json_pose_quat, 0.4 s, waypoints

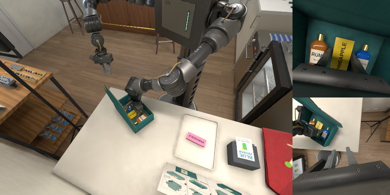R 547 -196 248, 16 25 -95, 66 -75 -8, 30. L 550 48 19, 21 -1 -98, -5 -100 0, 59. Base. Camera 754 509 852, -34 -49 -80, -75 65 -8
{"right": {"position": [0.547, -0.196, 0.248], "rotation": [0.090, -0.927, -0.343, -0.121], "gripper": 0.030}, "left": {"position": [0.550, 0.048, 0.019], "rotation": [0.003, 0.994, -0.026, 0.104], "gripper": 0.059}, "base": [0.000, 0.000, 0.000]}

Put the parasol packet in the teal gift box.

{"right": {"rotation": [0.089, -0.928, -0.341, -0.120]}, "left": {"position": [0.548, 0.048, 0.045], "rotation": [0.005, 0.994, -0.030, 0.106], "gripper": 0.064}}
